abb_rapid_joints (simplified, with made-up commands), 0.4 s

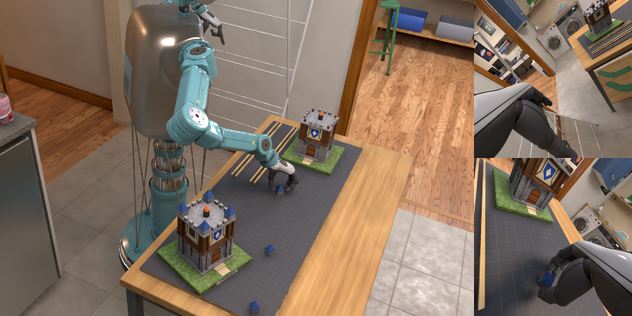R joints 109 117 -139 125 35 -33 43, 293 -468 39, 0 0 -100, 99 -13 0, 35, tips 16 22 125, 24 72 126, 7 72 125. L joints -26 51 61 141 86 -91 -3, 288 391 234, 0 0 -100, -92 39 0, 64, tips 15 8 124, 15 -100 126, 6 -43 74. Torso joints 335. Base. Camera -339 -1626 1059, 30 76 -57, 94 -32 7
T_ROB_R: MoveAbsJ [109.2,116.9,-138.6,125.1,34.8,-33.4,43.1], v10, fine, tool0;
T_ROB_R: g_MoveTo 34.9;
T_ROB_R: Set_thumb [15.5,22.2,124.7];
T_ROB_R: Set_index [23.8,72.1,125.6];
T_ROB_R: Set_middle [6.6,72.0,125.3];
T_ROB_L: MoveAbsJ [-26.2,50.9,60.7,140.8,85.6,-90.8,-3.4], v10, fine, tool0;
T_ROB_L: g_MoveTo 64.2;
T_ROB_L: Set_thumb [14.6,7.8,124.3];
T_ROB_L: Set_index [14.8,-99.5,125.6];
T_ROB_L: Set_middle [6.0,-43.4,74.3];
Set_torso [335.0];
Set_base [0.0,0.0,0.0];

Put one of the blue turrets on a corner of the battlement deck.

T_ROB_R: MoveAbsJ [109.1,116.4,-139.2,124.7,33.8,-32.9,44.3], v10, fine, tool0;
T_ROB_R: g_MoveTo 23.4;
T_ROB_R: Set_thumb [15.5,29.2,124.7];
T_ROB_R: Set_index [23.8,66.1,125.6];
T_ROB_R: Set_middle [6.6,67.0,125.3];
T_ROB_L: MoveAbsJ [-26.3,50.8,60.6,140.8,85.5,-90.7,-3.5], v10, fine, tool0;
T_ROB_L: g_MoveTo 64.1;
T_ROB_L: Set_thumb [14.7,6.9,124.3];
T_ROB_L: Set_index [14.7,-101.1,125.5];
T_ROB_L: Set_middle [6.0,-43.4,74.5];
